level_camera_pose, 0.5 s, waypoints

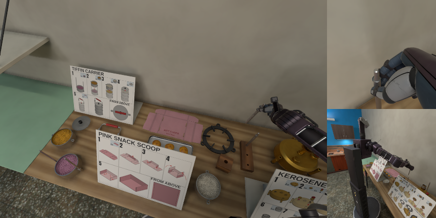R 440 542 430, -33 72 61, 91 7 41, 5, tips 13 29 104, 20 47 105, 5 48 105, -9 35 47, -18 35 43. Base. Camera 818, 0 78 62, 100 0 0
R610636358467572561591507541005t500500500i500500500m500500500r500500500l500500500 B500500500

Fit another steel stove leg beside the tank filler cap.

R628638348493574567600507503000t501513496i498492497m500494497l501499501
